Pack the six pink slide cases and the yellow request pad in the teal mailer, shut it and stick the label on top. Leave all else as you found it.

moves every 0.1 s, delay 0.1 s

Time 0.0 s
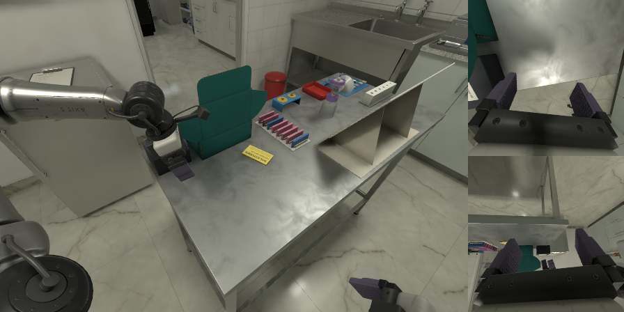C544 R547606263459583538438505422094e598608181 L470603343527596502529494405094e379549321 E554545

hold
R500499500 L500499500
R500496500e500496500 L500496500e500496500
R500493500e500493500 L500493500e500492500
R500489500e500489500 L500490500e500489500
R500487500e500486500 L500486500e500486500
R500483500e500482500 L500482500e500482500
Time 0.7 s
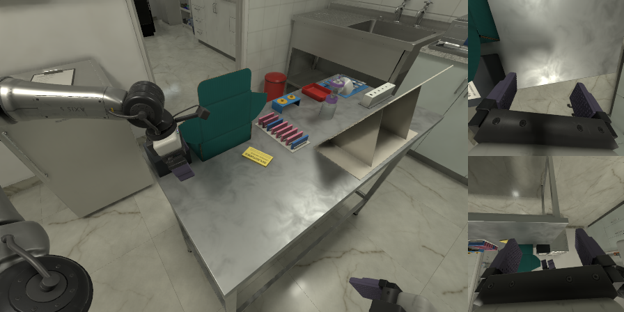C544 R547606262459583538438505422094e598607181 L470603343527596502529494405094e379549321 E554545

R500480500e500480500 L500480500e500480500
R500476500e500478501 L500477500e500480500
R500473500e501476502 L500474500e500479500
R500477500e500477501 L500477500e500479500
R500479500e500479500 L500479500e500479500
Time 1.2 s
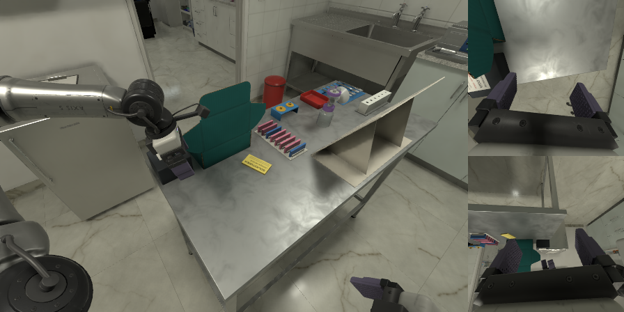C544 R547605262459583538438505422094e598607182 L470601343527596502529494405094e379549321 E554545

R500479500e500479500 L500478500e500479500
R500478500e500478500 L500478500e500478500
R500479501e500479500 L500479501e500478500
R500479500e500479500 L500479500e500479500
R500480500e500480500 L500480500e500479500
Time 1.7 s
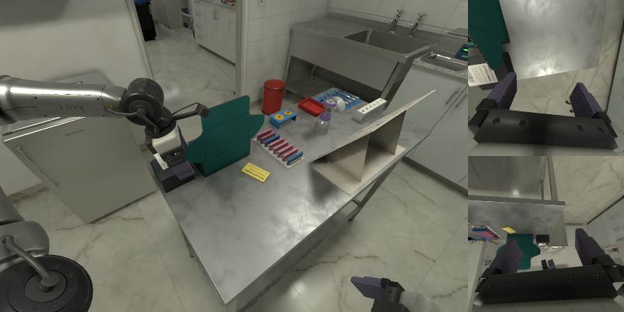C544 R547605263459583538438505422094e598607182 L470601343527596502529494405094e379549321 E554545

R500479500e500479500 L500480500e500479500
R500480500e500480500 L500480500e500479500
R500481500e500480500 L500480500e500480500
R500481500e500481500 L500481500e500481500
R500480500e500481500 L500481500e500481500
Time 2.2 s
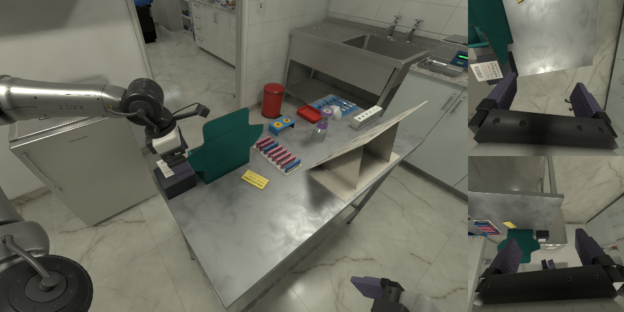C544 R547605263459583538438505421094e598607182 L470601343527596502529494405094e379548321 E554545

R500480500e500480500 L500480500e500480500
R500481500e500480499 L500480500e500480500
R500479500e500479500 L500479500e500480500
R500479500e500479500 L500479500e500480500
R500480500e500480500 L500480500e500479500
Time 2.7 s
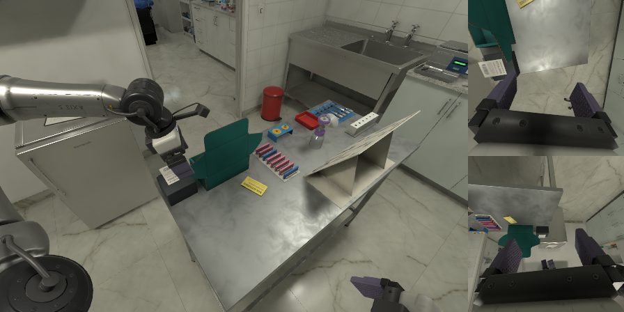C544 R547605262459583538438505421094e598606182 L470601343527596502529494405094e379548321 E554545

R500481500e500481500 L500481500e500479500
R500481500e500481500 L500481500e500480500
R500479500e500480500 L500479500e500481500
R500480500e500480500 L500480500e500480500
R500479500e500479500 L500480500e500480500
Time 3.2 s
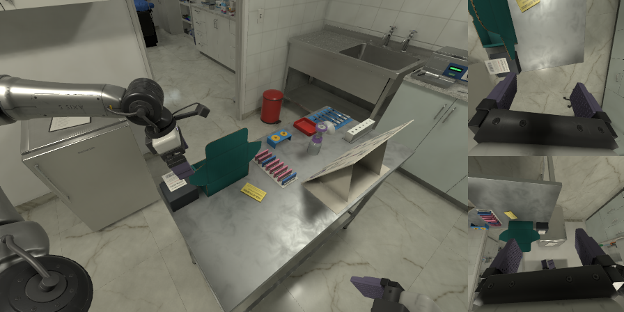C544 R547605262459583538438505422094e598607182 L470601343527596502529494405094e379548321 E554545

R500479500e500479500 L500479500e500480500
R500480500e500480500 L500480500e500479500
R500482500e500481499 L500481500e500480500
R500480500e500480500 L500480500e500480500
R500480500e500480500 L500480500e500480500
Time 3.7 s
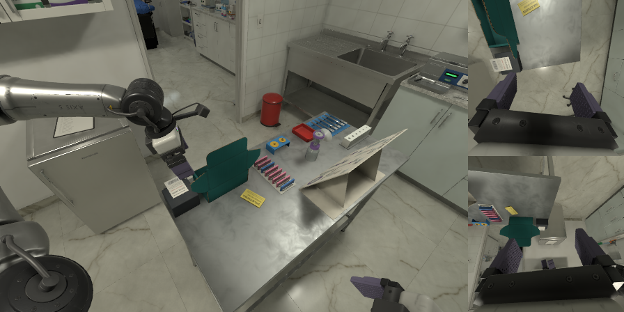C544 R547605262459583538438505421094e598607182 L470601343527596502529494405094e379548321 E554545

R500480500e500480500 L500480500e500480500
R500481500e500481500 L500481500e500480500
R500480500e500481500 L500481500e500481500
R500481500e500481500 L500481500e500481500
R500481500e500481500 L500480500e500481500
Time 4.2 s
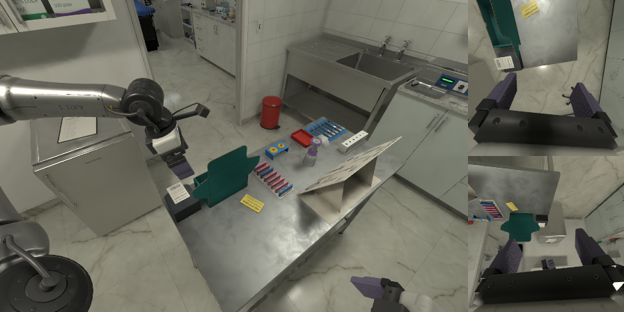C544 R547605263459583538438505422094e598607182 L470601343527596502529494405094e379548321 E554545

R500482500e500481499 L500482500e500481500
R500484500e499483499 L500485500e500481501
R500488500e499486498 L500488500e501483501
R500492500e500490499 L500492500e500488500
R500496500 L500496500
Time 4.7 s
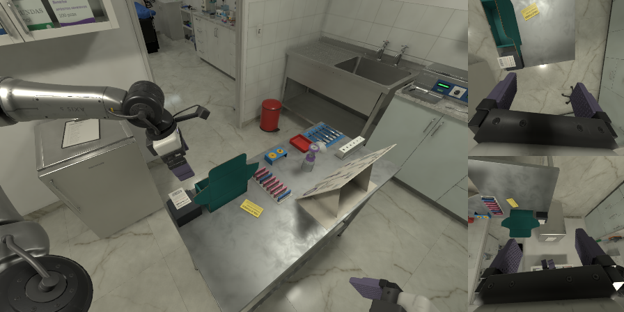C544 R547606263459583538438505422094e598607181 L470602343527596502530494405094e379548321 E554545

hold
L500498500
hold
hold
hold
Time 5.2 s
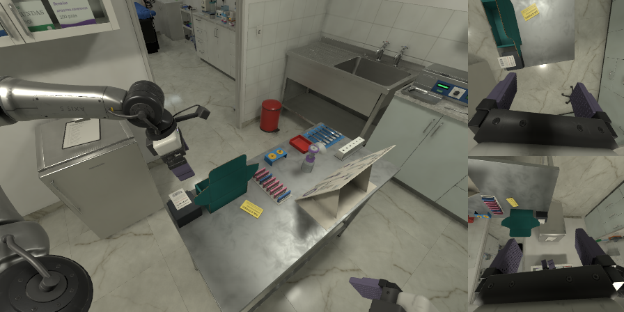C544 R547606263459583538438505422094e598607181 L470602343527596502529494405094e379548321 E554545

B500500501
B501500505
B502500510
B502500516
B503500521
B504500527
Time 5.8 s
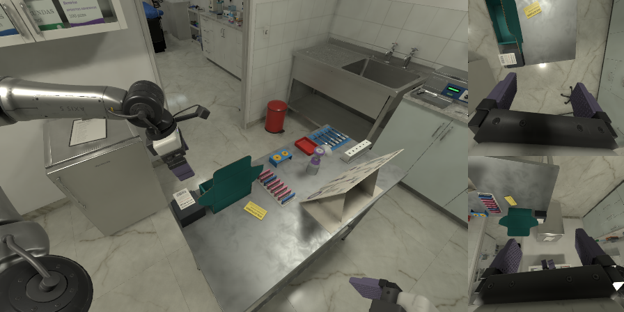C544 R547606263459583538438505421094e598607181 L470602343527596502529494405094e379548321 E554545

B506500532
B507499538
B507499543
B508499548
B510499552
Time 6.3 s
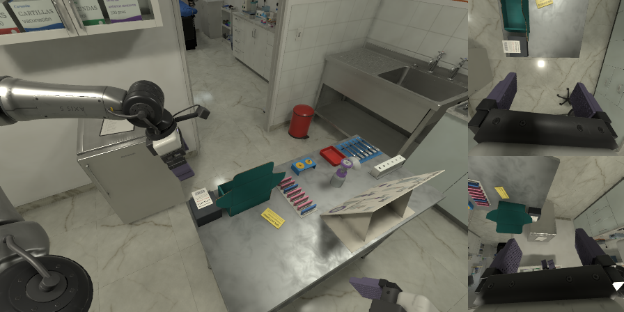C544 R547606263459583537438505421094e597607179 L470602343527596502529494405094e381548322 E554545

B511498557
B512497561
B514496565
B515495568
B515494572
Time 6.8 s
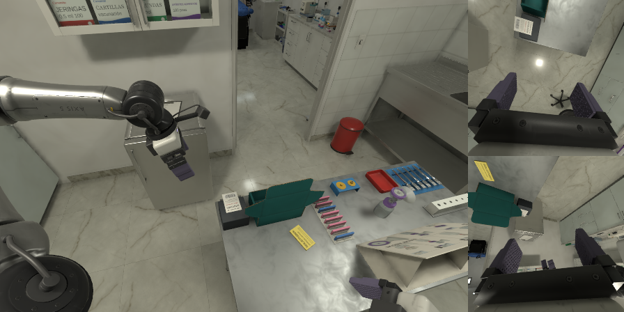C544 R547606263459583537438505421094e596607178 L470602343527596502529494405094e381548323 E554545

B516492575
B517491577
B518490579
B517488582
B517486584
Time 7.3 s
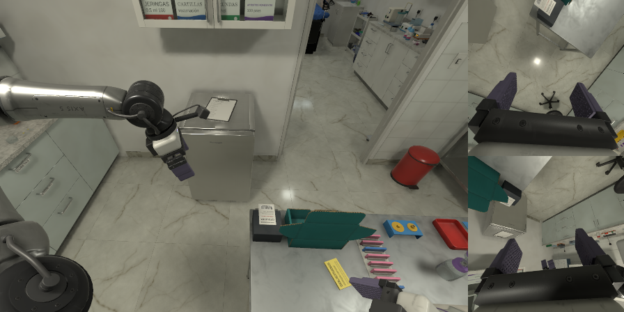C544 R547606263459583538438505421094e596607177 L470602343527596502529494405094e381548324 E554545

B517485585
B516484585
B515482586
B514481586
B513481586
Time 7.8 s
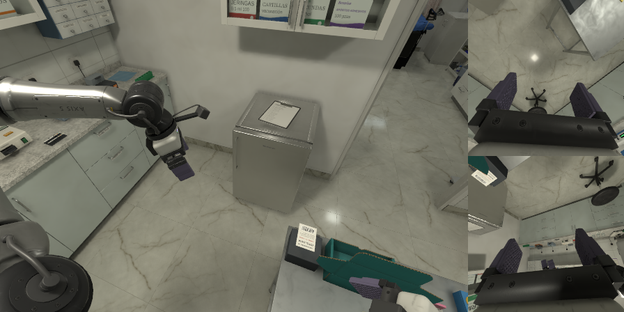C544 R547606263459583537438505421094e596607178 L470602343527596502529494405094e382548324 E554545

B512480586
B510480585
B508480583
B506480581
B505480579
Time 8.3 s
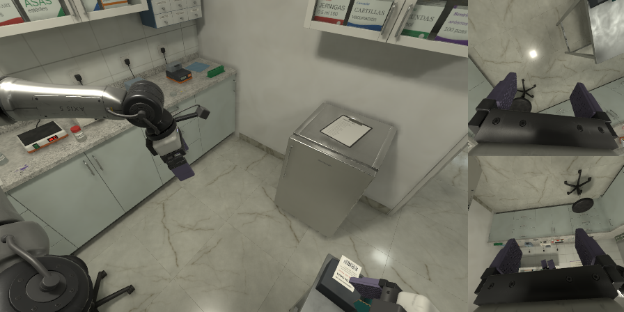C544 R547606263459583537438505421094e596607178 L470602343527596502529494405094e382548324 E554545

B504481577
B503483574
B502484571
B500485567
B499486564
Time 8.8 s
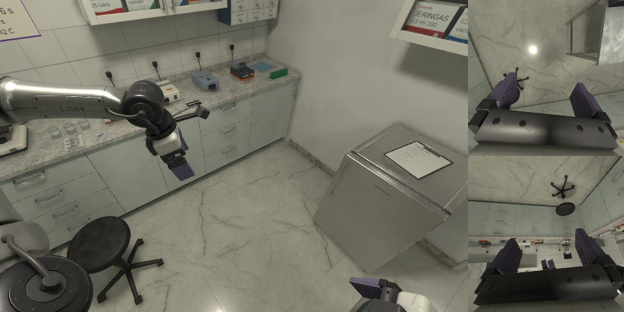C544 R547606263459583537438505421094e597607179 L470602343527596502529494405094e382548324 E554545

B499488560
B499489555
B499490550
B498492546
B498493542
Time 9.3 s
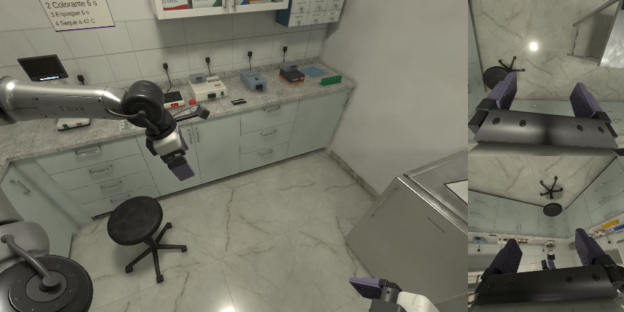C544 R547606263459583537438505421094e597607180 L470602343527596502529494405094e381548323 E554545

B499494536
B498495531
B498496525
B499497520
B499498514
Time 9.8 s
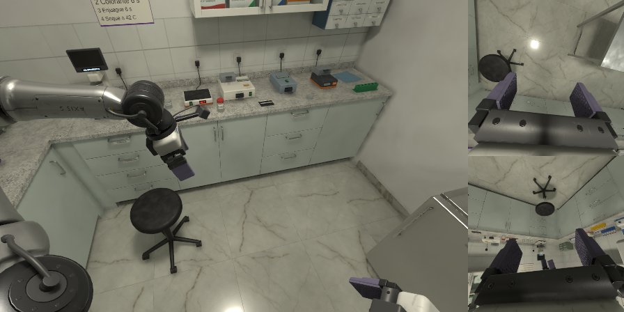C544 R546606263459583537438505421094e598607181 L470602343527596502529494405094e380548322 E555545

B500499509
hold
hold
hold
hold
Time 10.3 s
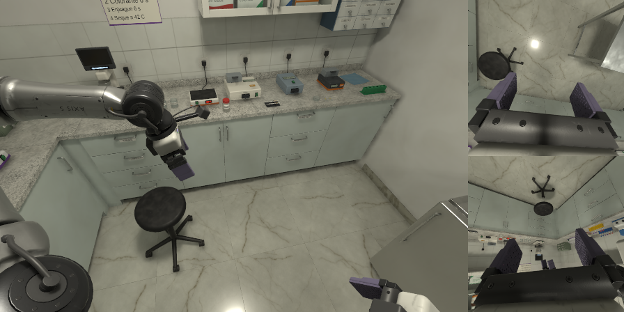C544 R547606263459583538438505421094e598607181 L470602343527596502529494405094e379548321 E554545

hold
E493501
E476504
E450508
E421512
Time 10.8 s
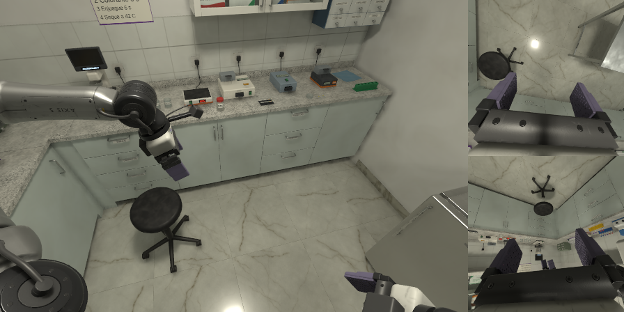C545 R545606265457583535443505418094e600607187 L464602341527596504535494406094e374548314 E551545

E394516
E370520
E351524
E337526
E331527
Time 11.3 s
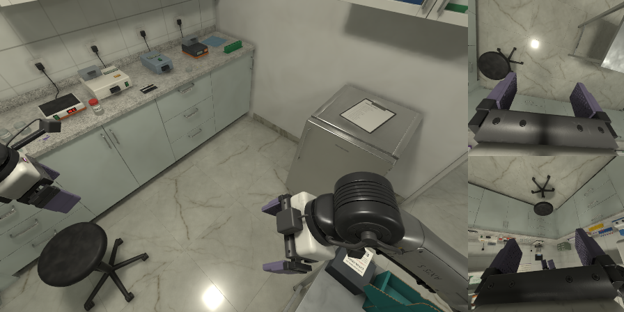C550 R519604283445583508493505400094e607605244 L410600306521596517578494438094e348546236 E520550

E331526
E339525
E352523
E372520
E397516
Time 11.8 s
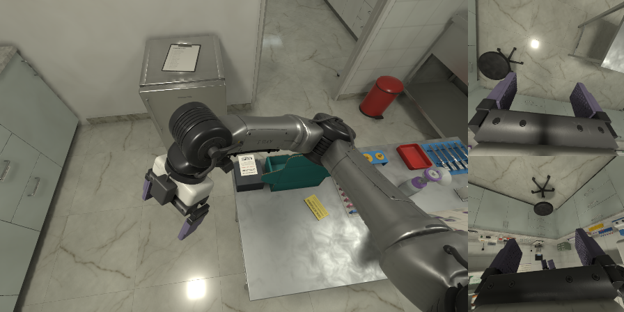C558 R467601276462583459578505438094e549602326 L386597200498596527596494529094e408543109 E465559

E426512
E457507
hold
hold
hold
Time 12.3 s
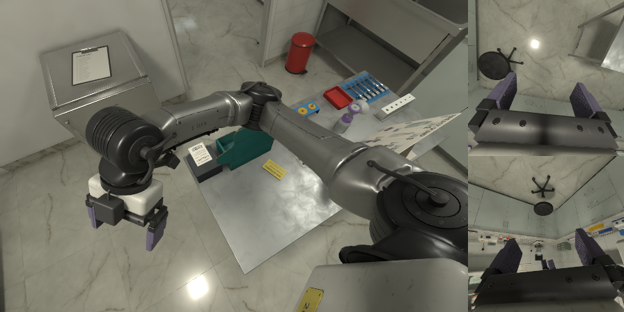C561 R455600263477583449594505466094e516601337 L402596165489596525582494558094e451542086 E446562

hold
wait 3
R500500500499500500500
R501499499497500500500
R503498497495500499500e504501502
R505496496492500498500e507500504
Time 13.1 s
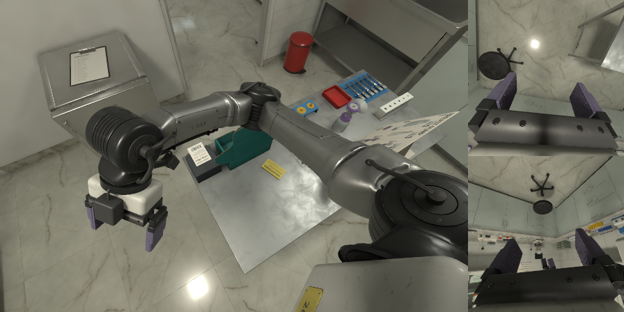C561 R455599262477581446594504466094e516602337 L402596165489596525581494558094e452542086 E446562

R506494495488500498500e510501505
R506492494485500498500e512503505
R507489494483500497500e514504506
R508485495480501496500e517504507
R507481497477503496500e520504508
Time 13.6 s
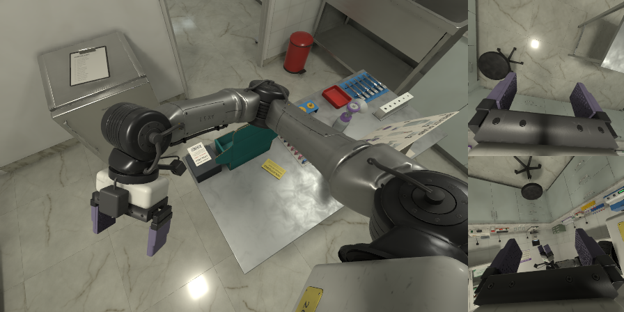C561 R458595259481566427594490466094e522603340 L402596165489596525581494558094e452542086 E446562

R506477500474505496500e523505508
R505474503472506495500e524505508
R503471507470508494500e525504507
R499467514469511493500e528503508
R495466522467514492500e530502507
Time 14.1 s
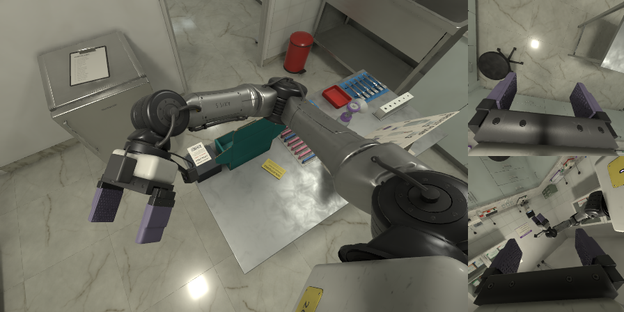C561 R461581261475524406587464467094e534604344 L402596165489596525581494558094e452542086 E446562

R492467530466516491500e531503506
R489469539466519490500e533502506
R486474548466521488500e534500506
R484481557466524486500e534498505
R484490565467526483500e534497503
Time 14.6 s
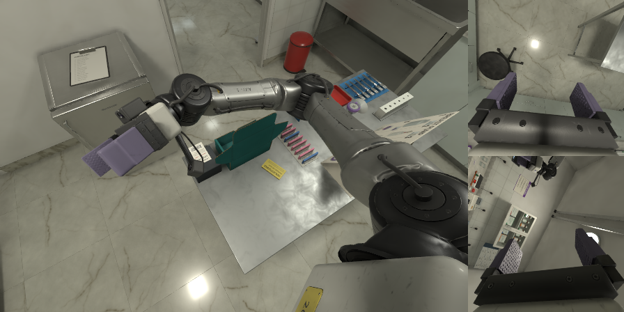C561 R455565282443476421566430474094e550604347 L402596165489596525581494558094e452542086 E446562

R486500571468527481500e536495503
R490512574470528479500
R495524575472529476500
R502534573473529474500e534491500
R510543570474529472500e532492498
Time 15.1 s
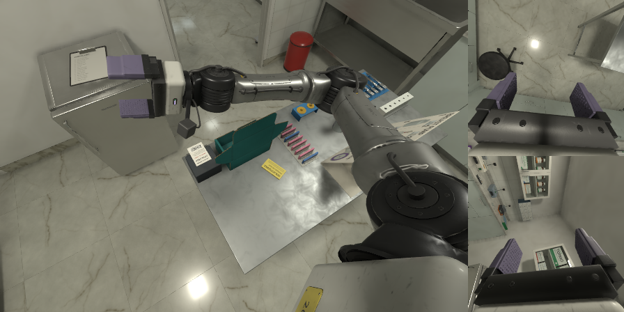C561 R450570320405477478524403498094e570601349 L402596165489596525581494558094e452542086 E446562

R519551564476527470500e531489498
R529555556478526469500e530485498
R538556547480524468500e529484497
R545555537481522468500e527485496
R550552527482519468500e524484496
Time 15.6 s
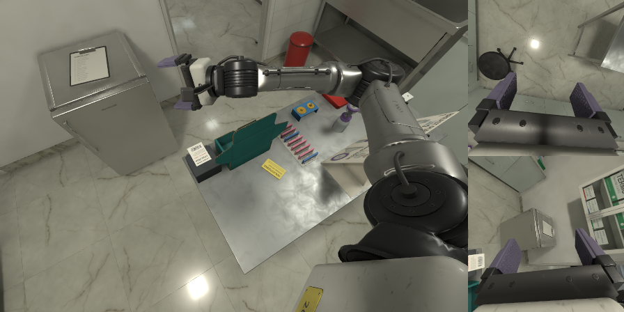C561 R465598351409533523478411539094e587594348 L402596165489596525581494558094e452542086 E446562

R553547517482516469500e522484496
R555540509483514470500e520484496
R556533503484512471500e517483496
R555527498486510472500e515484496
R552520494487508474500e513486496
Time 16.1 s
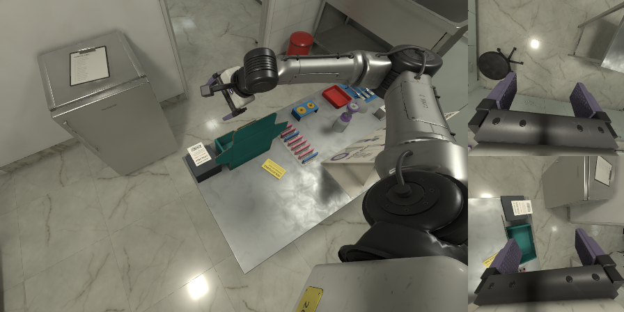C561 R494620357449582525453449572094e599585345 L402596165489596525581494558094e452542086 E446562

R548514491487506477500e511487496
R543509490488505479500
R538506490489504482500
R532503490491503485500
R526501491493502487500
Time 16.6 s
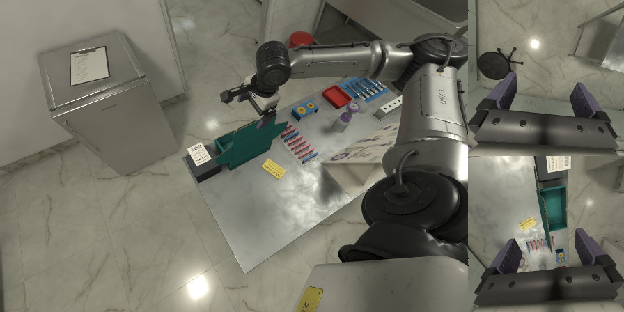C561 R518626352486599508448486584094e605577343 L402596165489596525581494558094e452542086 E446562

R520499493494501490500
R513499495496501493500
R508500498497500496500
R503500499
R500500500500500500500
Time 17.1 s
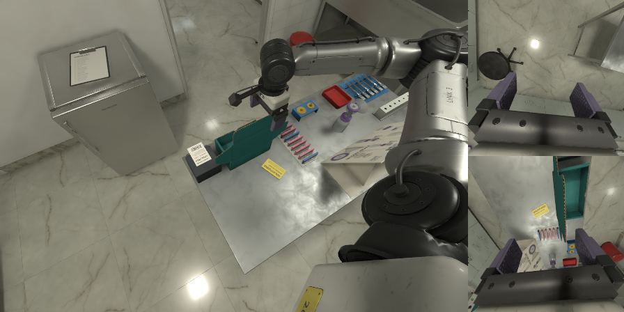C561 R526626349500600500448500586094e607574342 L402596165489596525581494558094e452542086 E446562

hold
hold
R497509506500500500460
R493518512500500500460
R489526516500500500460
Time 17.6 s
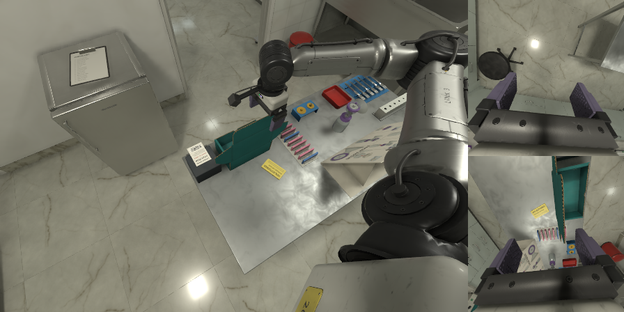C561 R525629351500600500449500586094e607575342 L402596165489596525581494558094e452542086 E446562

R489529518
R491524516500500500460
R494516511500500500460
R497508506
R499503502
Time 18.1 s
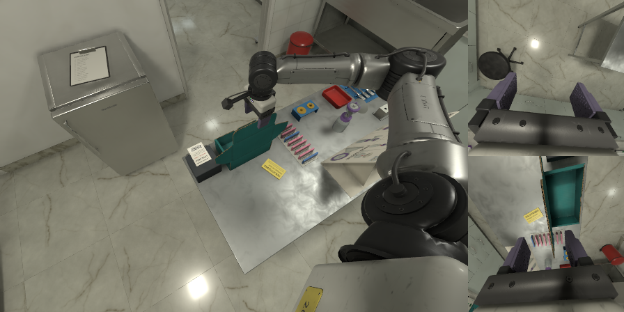C561 R521640359500600499449501586057e601585344 L402596165489596525581494558094e452542086 E446562

hold
hold
hold
R500511503501503500484
R500522505500505500500
R500528503
